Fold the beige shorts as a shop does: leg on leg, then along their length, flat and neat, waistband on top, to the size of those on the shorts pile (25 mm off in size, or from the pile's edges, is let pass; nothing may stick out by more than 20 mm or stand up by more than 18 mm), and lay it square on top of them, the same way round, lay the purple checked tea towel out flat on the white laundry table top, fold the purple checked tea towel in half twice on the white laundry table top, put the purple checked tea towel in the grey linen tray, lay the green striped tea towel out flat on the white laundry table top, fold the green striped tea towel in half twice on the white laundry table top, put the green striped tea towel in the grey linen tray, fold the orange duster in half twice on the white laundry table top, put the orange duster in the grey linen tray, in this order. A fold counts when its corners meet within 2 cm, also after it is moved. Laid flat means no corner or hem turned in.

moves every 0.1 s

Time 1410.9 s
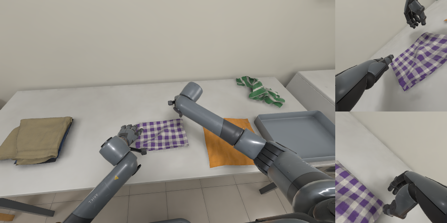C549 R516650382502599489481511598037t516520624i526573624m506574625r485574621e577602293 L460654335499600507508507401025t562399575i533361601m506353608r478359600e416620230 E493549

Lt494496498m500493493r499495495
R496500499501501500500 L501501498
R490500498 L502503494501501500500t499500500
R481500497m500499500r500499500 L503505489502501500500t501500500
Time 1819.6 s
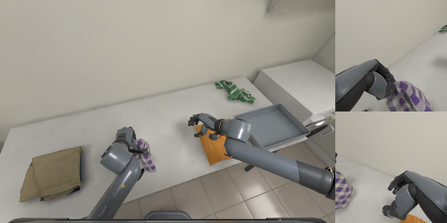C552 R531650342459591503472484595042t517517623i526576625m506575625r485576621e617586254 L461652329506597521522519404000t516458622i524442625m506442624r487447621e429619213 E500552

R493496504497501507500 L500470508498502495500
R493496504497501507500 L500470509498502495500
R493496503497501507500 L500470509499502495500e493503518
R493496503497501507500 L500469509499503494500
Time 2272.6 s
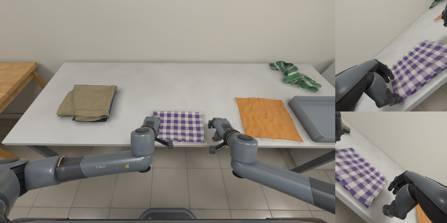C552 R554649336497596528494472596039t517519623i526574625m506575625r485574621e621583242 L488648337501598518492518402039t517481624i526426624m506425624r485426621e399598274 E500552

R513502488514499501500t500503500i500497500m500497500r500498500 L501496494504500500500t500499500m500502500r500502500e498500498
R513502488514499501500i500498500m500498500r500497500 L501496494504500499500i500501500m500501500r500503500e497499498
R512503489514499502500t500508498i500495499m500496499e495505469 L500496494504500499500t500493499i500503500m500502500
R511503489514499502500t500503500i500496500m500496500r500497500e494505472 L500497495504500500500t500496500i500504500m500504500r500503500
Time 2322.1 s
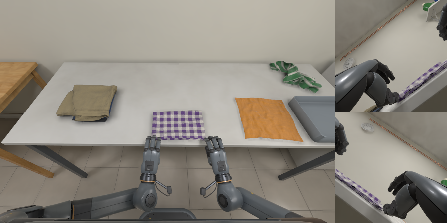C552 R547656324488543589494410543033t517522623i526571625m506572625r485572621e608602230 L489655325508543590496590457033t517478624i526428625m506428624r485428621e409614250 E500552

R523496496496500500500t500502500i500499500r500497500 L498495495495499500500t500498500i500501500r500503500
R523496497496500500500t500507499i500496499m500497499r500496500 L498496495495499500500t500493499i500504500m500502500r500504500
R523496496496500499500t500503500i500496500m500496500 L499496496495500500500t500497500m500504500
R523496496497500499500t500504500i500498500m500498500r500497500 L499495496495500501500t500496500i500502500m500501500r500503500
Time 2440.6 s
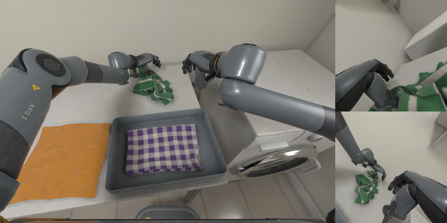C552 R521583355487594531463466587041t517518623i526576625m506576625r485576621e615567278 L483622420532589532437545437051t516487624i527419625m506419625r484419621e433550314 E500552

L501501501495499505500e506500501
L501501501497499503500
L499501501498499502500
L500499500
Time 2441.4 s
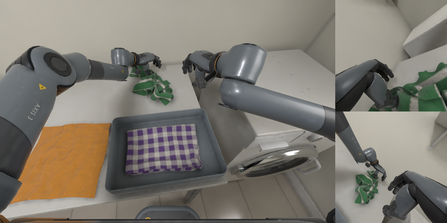C552 R521583355487594531463466587041t517518623i526576625m506576625r485576621e615567278 L483622420526593527436537433051t516487624i527419625m506419625r484419621e435549314 E500552

L499502499t501494500i500503500m500502500r501506500
L500502498498499502500t500498500i500502500m500503500r500502500e499500501
L499503498497499503500t500495500i500505500m500506500r500505500e500501500
L499502498497499503500t500496500i500505500m500506500r500504500
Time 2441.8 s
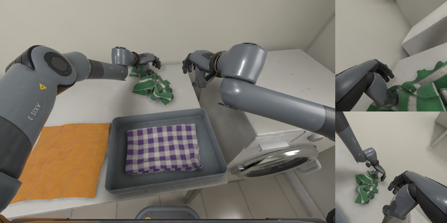C552 R521583355487594531463466587041t517518623i526576625m506576625r485576621e615567278 L482623419522594524435533432045t517484624i526422625m506422625r485423621e435549314 E500552

L498502498497499503500i500505500m500506500r500505500
L498502497497499502500t500496500i500505500m500506500r500505500
L498501497498499501500t500496500i500505500m500506500r500505500e497498500
L498501497499499501500t500496500i500505500m500506500r500505500e493500500
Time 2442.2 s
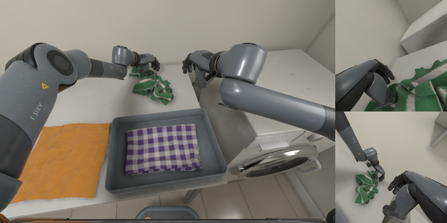C552 R521583355487594531464466587041t517518623i526576625m506576625r485576621e615567278 L482624418519596521435528429033t517479624i526428625m506430625r485429621e436547315 E500552

L498501498t500494500i500505500m500506500r500505500e494501499
L498500497i499505500m500506500r500505500e493500499
L498501497t500493500i499505500m500506500r500505500e493501500
L498501497t500496500i499505500m500506500r500505500
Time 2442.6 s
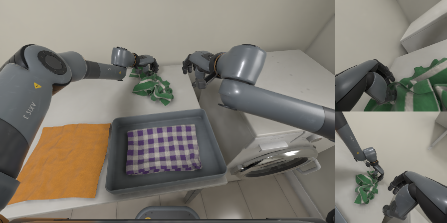C552 R521584355487594531463466587041t517518623i526576625m506576625r485576621e615567278 L481625417518596520435527429022t517473624i525433625m506436625r486434621e433548314 E500552

L499502496t500495500i499506500m500506500r500505500
L498499498t500495500i499506500r500505500
L498501497t500495500i499506500m500506500r500505500
Lt500495500i499506500m500506500r500505500
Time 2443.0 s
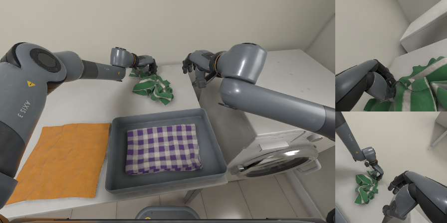C552 R521583355487594531463466587041t517518623i526576625m506576625r485576621e615567278 L480625416518596520435527429008t517467624i525441625m506443625r486441621e431547314 E500552

L499500499t500495500i499506500m500506500r500505500
Lt500495500i499506500m500507499r500505500
Lt500495500i499507499r500505500
Lt500494499i499507498r500505500
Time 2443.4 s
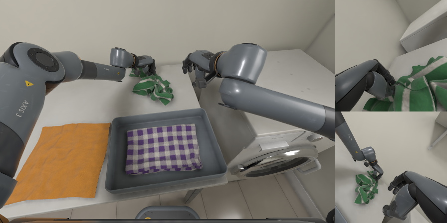C552 R521583355487594531463466587041t517518623i526576625m506576625r485576621e615567278 L480625416518596520435527429000t516464625i524446626m506450626r487447621e430547314 E500552

Lr500506500
Lt502485495i499508497m500506497
Lt504475490i499513495m500509496
Lt505468485i499518492m500511494
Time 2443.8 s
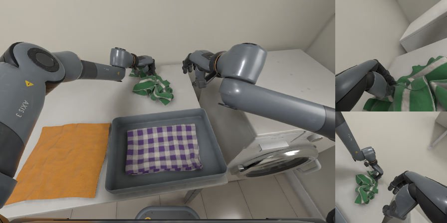C552 R521583355487594531463466587041t517518623i526576625m506576625r485576621e615567278 L480625416518596520435527429000t516462624i524449625m506450625r487452621e430547314 E500552

hold
hold
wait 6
L500496498
L499492496
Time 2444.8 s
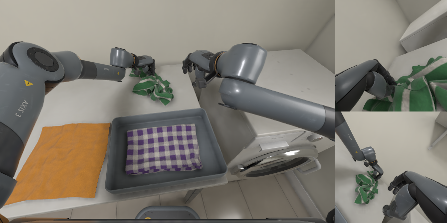C552 R521583355487594531463466587041t517518623i526576625m506576625r485576621e615567278 L480624415518596520435527429000t515461624i524450625m506451625r487453621e430546313 E500552

L498488495
L498485494
L498484493
L498484493501500499500
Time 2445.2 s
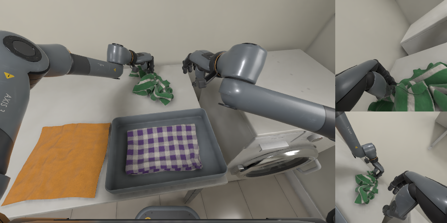C552 R521583355487594531463466587041t517518623i526576625m506576625r485576621e615567278 L479618413518596520435527429000t515461624i524450625m506451625r487453621e426540312 E500552

L497485493502500498500
L497485492503499497500
L497485492504499497500
L496485492504499497500
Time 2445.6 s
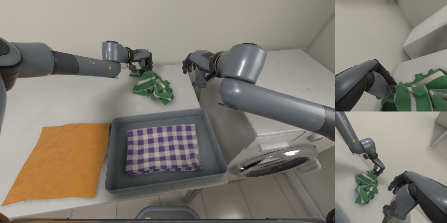C552 R521583355487594531463466587041t517518623i526576625m506576625r485576621e615567278 L478612410522594525437533429000t515461624i524450625m506451625r487453621e416538308 E500552

L497485492503499497500
L497486491503499497500
L497487492503499497500
L497489494503499497500
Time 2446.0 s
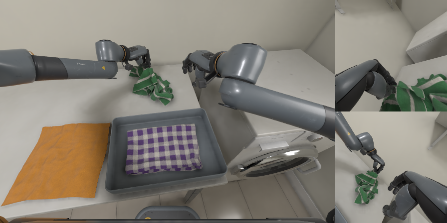C552 R521583355487594531463466587041t517518623i526576625m506576625r485576621e615567278 L477606406525592529440539430000t515461624i524450625m506451625r487453621e406541303 E500552

L498491496502500498500
L499494497501500499500
L500497498
hold
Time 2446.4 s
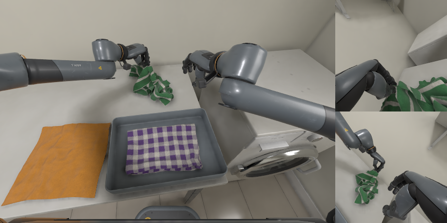C552 R521583355487594531463466587041t517518623i526576625m506576625r485576621e615567278 L476602405527591532441542431000t515461624i524450625m506451625r487453621e403542301 E500552

hold
hold
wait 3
L500499500
R500498500 L500497500
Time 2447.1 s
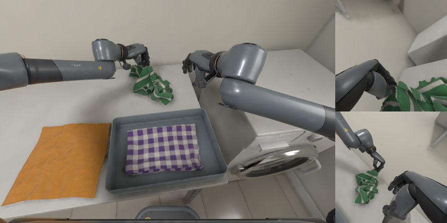C552 R521583355487594531463466587041t517518623i526576625m506576625r485576621e615567278 L476602405527591532441542431000t515461624i524450625m506451625r487453621e403542301 E500552

R500494500e500493500 L500494500e498497499
R500489500e500488500 L500489500e498492499
R500484499e500484500 L500484499e499486499
R500481499e500482500 L500481499e500481500
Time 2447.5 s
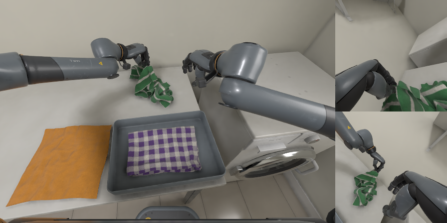C552 R521583355487594531463466587041t517518623i526576625m506576625r485576621e615568278 L476602405527591532441542431000t515461624i524450625m506451625r487453621e403543301 E500552

R500476500e500478501 L500476500501500500500e500477500
R500476500e500478501 L500476500e501476500
R500479500e500480500 L500479499e500479500
R500479499e500480500 L500479500e500479500
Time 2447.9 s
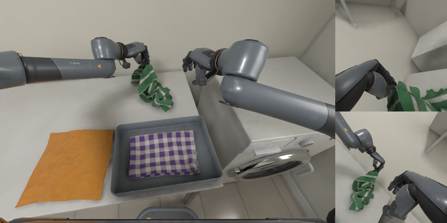C552 R521582355487594531463466587041t517518623i526576625m506576625r485576621e615567278 L476601405527591532441542431000t515461624i524450625m506451625r487453621e403542301 E500552

R500481499e500481500 L500480500e500480500
R500483500e500482500 L500482500e500482500
R500481500e500481500 L500481500e500481500
R500480500e500481500 L500481500e500481500
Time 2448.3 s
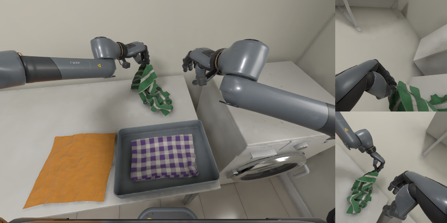C552 R521581355487594531463466587041t517518623i526576625m506576625r485576621e615567278 L476600405527591532441542431000t515461624i524450625m506451625r487453621e403542301 E500552

R500481500e500481500 L500481500e500481500
R500482500e500481500 L500481500e500482500
R500482500e500482500 L500482499e500482500
R500482500e500482500 L500482500e500482500
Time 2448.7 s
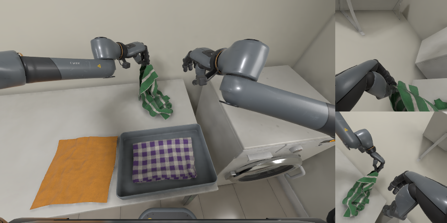C552 R521581356487594531463466587041t517518623i526576625m506576625r485576621e615567278 L476601405527591532441542431000t515461624i524450625m506451625r487453621e403542301 E500552

R500482500e500482500 L500481500e500481500
R500482499e500482500 L500481500e500482500
R500481499e500482500 L500481500e500482500
R500481500e500482500 L500482500e500482500
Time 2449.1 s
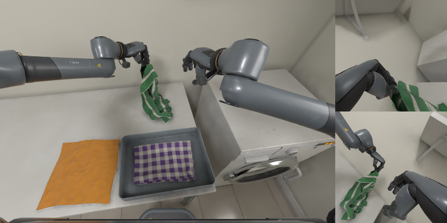C552 R521581355487594531463466587041t517518623i526576625m506576625r485576621e615566278 L476600405527591533441542431000t515461624i524450625m506451625r487453621e403540301 E500552

R500483500e500482500 L500483499e500482500
R500484500e500483500 L500483499e500483500
R500484500e500484500 L500483500e500484500
R500484500e500484500 L500484500e500484500
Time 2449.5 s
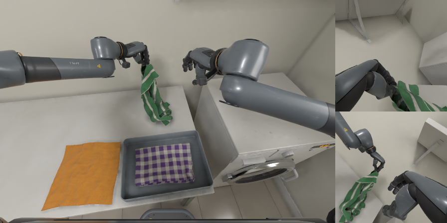C552 R521581355487594531463466587041t517518623i526576625m506576625r485576621e615566278 L476600405527591532441542431000t515461624i524450625m506451625r487453621e403541301 E500552

R500483499e500484500 L500483500e500483500
R500484499e500485500 L500484500e500484500
R500485500e500485500 L500484500e500485500
R500484500e500484500 L500484499e500484500
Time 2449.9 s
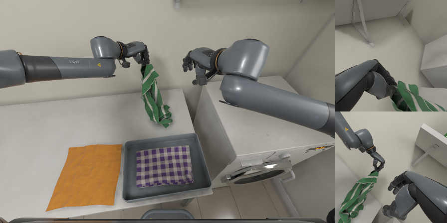C552 R521581355487594531463466587041t517518623i526576625m506576625r485576621e615566278 L476600405527591533441542431000t515461624i524450625m506451625r487453621e403541301 E500552

R500483500e500484500 L500484499e500484500
R500484500e500484500 L500484500e500484500
R500486500e500485499 L500486500e500486501
R500490499e500486498 L500489500e500489501
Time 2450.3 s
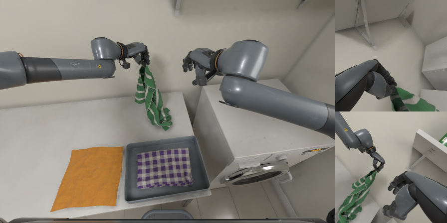C552 R521582356487594531463466587041t517518623i526576625m506576625r485576621e615567278 L476601405527591533441542431000t515460623i524450625m506451625r487453621e403542301 E500552

R500494499 L500494500
R500498500
hold
hold
